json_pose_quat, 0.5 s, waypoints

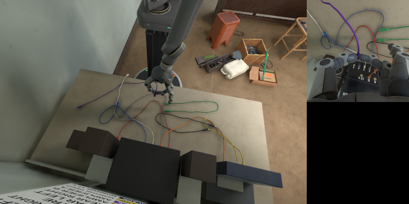R 486 82 159, 35 -20 -91, 1 98 -21, 4, tips 0 -14 158, 30 94 176, 0 14 161, -30 94 176. Base. Camera 876 158 863, -42 -10 -90, -22 98 0
{"arm": {"position": [0.486, 0.082, 0.159], "rotation": [0.178, -0.013, 0.978, -0.104], "gripper": 0.004, "thumb": [0.000, -0.014, 0.158], "index": [0.030, 0.094, 0.176], "middle": [0.000, 0.014, 0.161], "ring": [-0.030, 0.094, 0.176]}, "base": [0.000, 0.000, 0.000]}

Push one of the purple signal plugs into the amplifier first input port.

{"arm": {"position": [0.588, 0.176, 0.139], "rotation": [0.257, -0.036, 0.956, -0.138], "gripper": 0.000, "thumb": [0.000, 0.001, 0.148], "index": [0.030, 0.095, 0.176], "middle": [0.000, -0.008, 0.147]}}
